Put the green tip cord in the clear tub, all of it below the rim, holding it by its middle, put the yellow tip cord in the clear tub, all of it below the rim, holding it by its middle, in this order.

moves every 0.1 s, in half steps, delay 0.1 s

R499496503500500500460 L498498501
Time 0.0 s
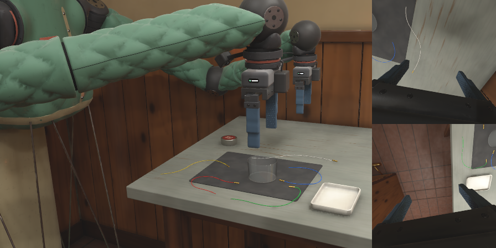C517 R530567444500600500543500590110e407529417 L583589573500600500543500590110e522583673

R502508511500496500460 L498498501
R510526524500490500460
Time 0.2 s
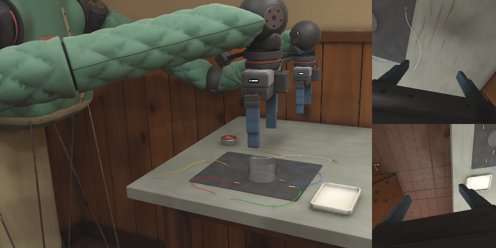C517 R530567444500600500542500591105e407529417 L583590573500600500543500590110e522583673

R518548541500482500460
R524566556500474500460
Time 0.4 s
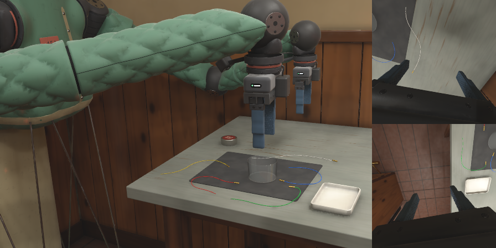C517 R532571447500600500538500592063e408530418 L583589573500600500543500590110e522583672

R527578561500470500470
R528578562500468500500
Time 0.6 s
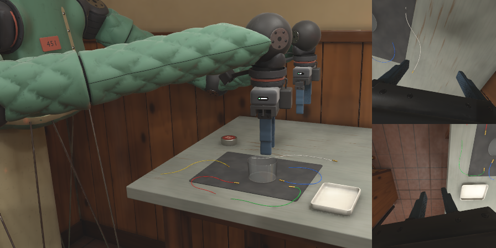C517 R534579453499600500529500596024e411533420 L584590573500600500543500590110e522583672

R528580565499468498500 L498496504
R528580565499468498500
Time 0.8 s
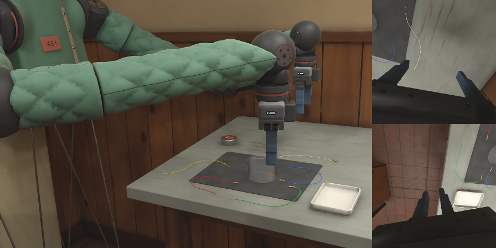C517 R537588459499600500518500598024e415537422 L584590573500600500543500590110e522583672

R528580565500468500500
R529580564500470500500
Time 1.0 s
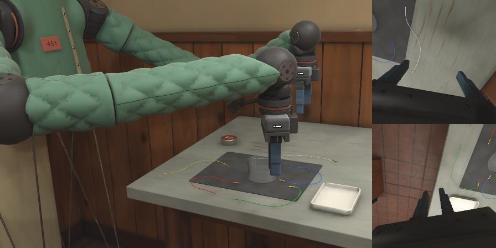C517 R540596466500600500506500600024e419541425 L583590573500600500543500590110e522583673

R528580562500470500500
R526574559501472497500
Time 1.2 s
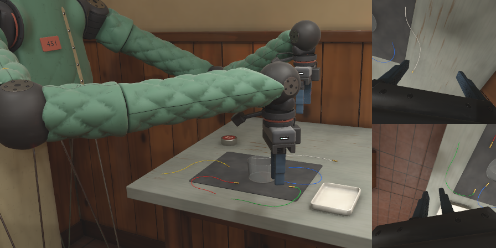C517 R543605472499600500496500600024e423544428 L583590573500600500543500590110e522583673

R520560549501478497500 L497496499
R513540534499488498500
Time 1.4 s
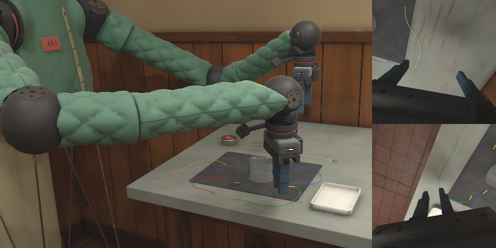C517 R546613478500600500486500599024e427548432 L584590573500600500543500590110e522583673

R506522517
R502506508500498500500
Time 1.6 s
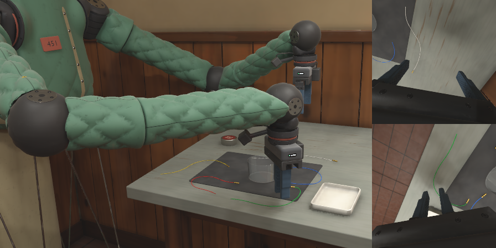C517 R547617481500600499482501598024e429550434 L584590573500600500543500590110e522583673

hold
R498496501
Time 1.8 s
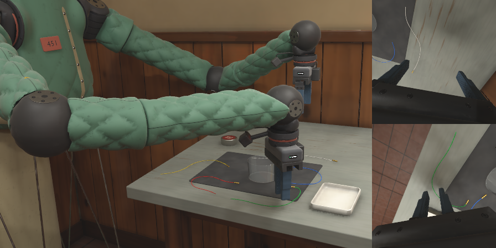C517 R548617482500600500482500598024e430551435 L583589573500600500543500590110e522583673

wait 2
R497496499
R496494500
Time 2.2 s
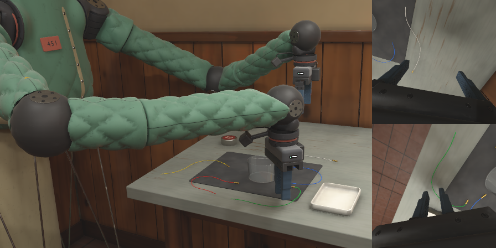C517 R548617482500600500482500598024e430551435 L584590573500600500543500590110e522583673

hold
R497494499
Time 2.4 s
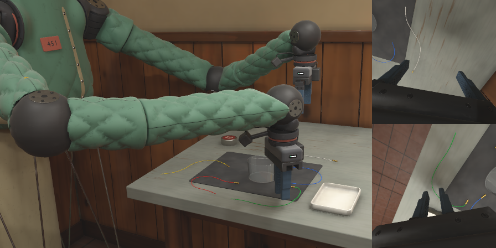C517 R547617482500600500482500598024e430551435 L584590573500600500543500590110e522583673

R497496499
hold
hold
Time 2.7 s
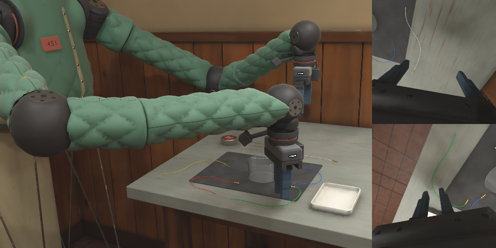C517 R547617482500600500482500598024e430550435 L583589573500600500543500590110e522583673

R500502500500502500500
R500506500500504500500
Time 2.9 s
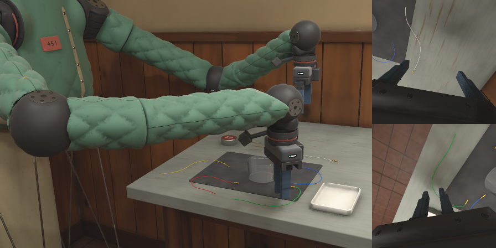C517 R547617482500600500482500598024e430551435 L583589573500600500543500590110e522583673

R500510500500506500500
R500508500
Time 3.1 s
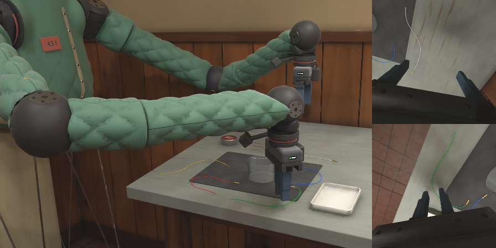C517 R548618482499600500484500599024e430551435 L583589573500600500543500590110e522583673

R500508500500504500500
R499508498500504500500
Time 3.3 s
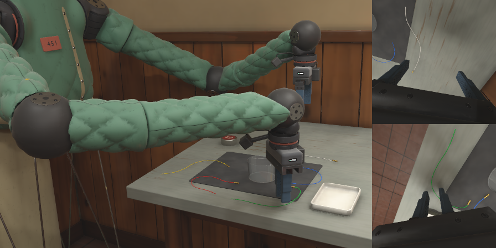C517 R548619482499600500485500599024e430552435 L584590573500600500543500590110e522583673

R499510498
R497510499
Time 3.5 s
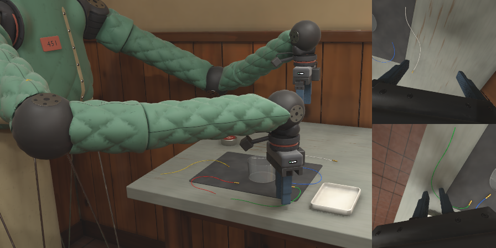C517 R548620481499600500487500599024e430552436 L583589573500600500543500590110e522583673

R497510499
R497508499
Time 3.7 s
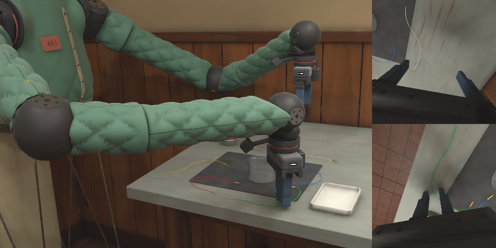C517 R548622482499600500487500599024e430553436 L583590573500600500543500590110e522583673

R497508499
R498510501
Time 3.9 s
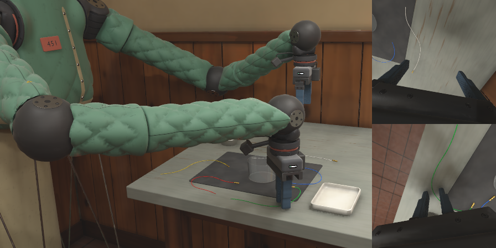C517 R548623481499600500487500599024e430553436 L583590573500600500543500590110e522583673

R498510501
R498496501
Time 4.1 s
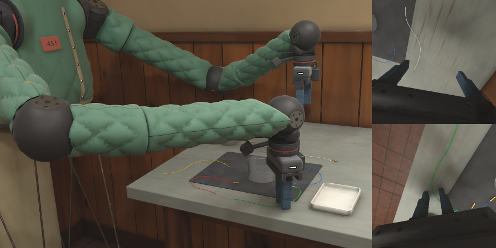C517 R548623481499600500487500599024e430553436 L583589573500600500543500590110e522583673

hold
hold
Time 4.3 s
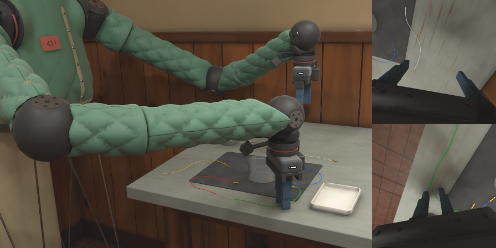C517 R548623481499600500487500599024e430553436 L583590573500600500543500590110e522583672

hold
hold
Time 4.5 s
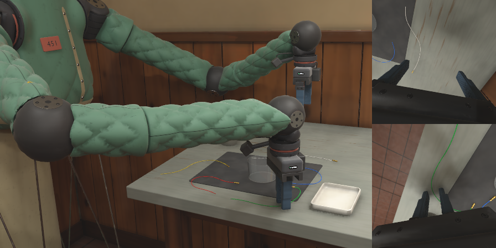C517 R548623481499600500487500599024e430553436 L584590573500600500543500590110e522583672

hold
R497500499500500500497
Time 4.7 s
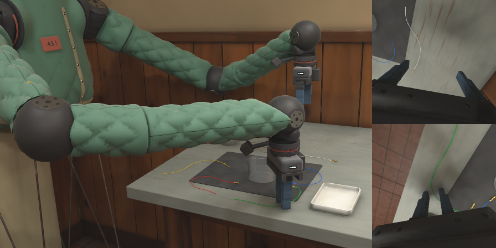C517 R548623482499600500487500599024e430553436 L583589573500600500543500590110e522583673

hold
hold
R497500499499500498497
